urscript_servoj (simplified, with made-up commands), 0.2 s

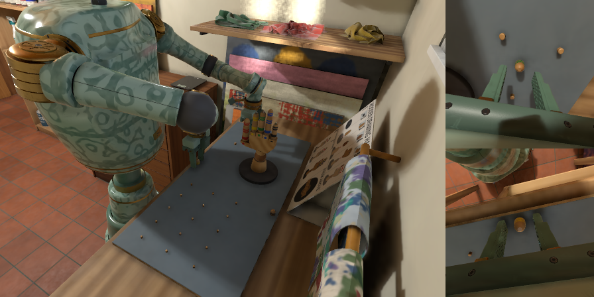R joints 82 -3 -119 103 -130 77 -72, 266 50 28, 0 0 -100, 30 96 0, 41. L joints 46 42 -56 99 96 -116 67, 438 240 63, 0 0 -100, 29 96 0, 41. Torso joints 460. Base. Camera 483 -671 617, -14 81 -58, 98 19 4
right: servoj([1.4312, -0.0522, -2.0720, 1.7908, -2.2612, 1.3495, -1.2653])
right: rq_move(159)
left: servoj([0.8089, 0.7283, -0.9786, 1.7325, 1.6813, -2.0186, 1.1771])
left: rq_move(161)
set_torso([0.460])
set_base([0.000, 0.000, 0.0000])

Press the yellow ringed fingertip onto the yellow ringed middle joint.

right: servoj([1.4348, -0.0503, -2.0756, 1.8040, -2.2778, 1.3491, -1.2480])
right: rq_move(252)
set_base([0.000, 0.000, 0.0001])
